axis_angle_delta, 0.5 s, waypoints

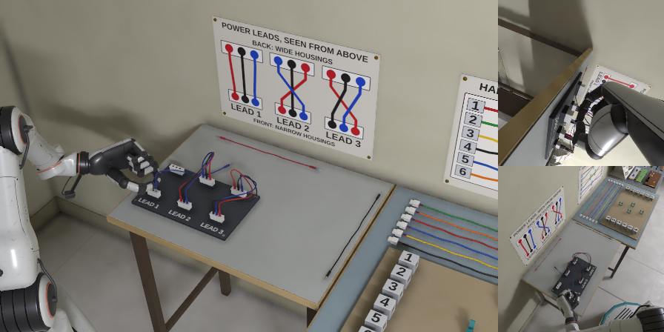R 535 257 843, 36 -88 -30, 92 38 0, 0, tips 25 56 154, 31 75 158, 9 64 89, -14 61 80, -31 59 73. Base. Camera -66 -1007 2030, 45 62 -64, 78 -62 -6

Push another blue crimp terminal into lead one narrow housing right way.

position: -0.1 0.0 -0.1; rotation: -0.44 0.69 -0.58 0.2; thumb: 0.4 1.9 -1.2; index: 0.0 -1.9 -1.2; middle: 0.0 0.1 -0.2; ring: -0.1 0.1 -0.1; little: 0.1 0.0 0.0
